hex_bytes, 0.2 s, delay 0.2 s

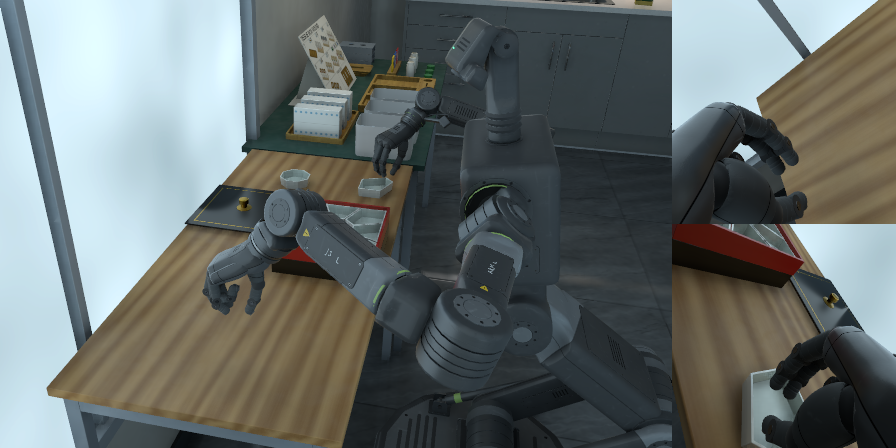R 163 731 1623, -15 98 -10, -82 -18 -54, 22, tips 15 28 124, 23 65 125, 6 65 126, -10 40 66, -21 39 60. L -147 630 849, 0 100 0, 98 0 -21, 23, tips 16 -28 125, 24 -66 125, 6 -66 125, -10 -41 66, -21 -39 59. Base. Camera 797, 1 49 87, 100 -2 0

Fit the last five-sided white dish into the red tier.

7F27EA80E800800800C45800800800800800800800800800800800800800800800800800800800800800C38800800800800800800800800800800800800800800800800800800
